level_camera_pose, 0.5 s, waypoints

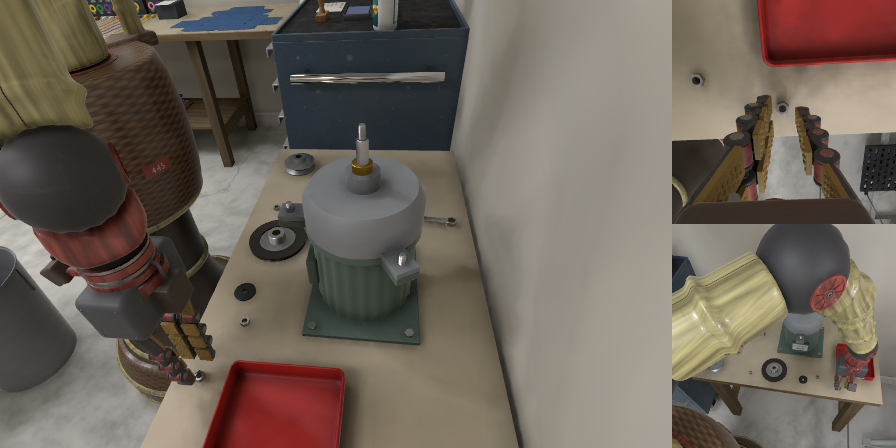R -214 422 230, 1 100 0, -13 0 -99, 22. Camera 1191, -4 66 75, 100 6 0
R447605307501600500487500401022

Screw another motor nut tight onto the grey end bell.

R447609308500600500473500404022
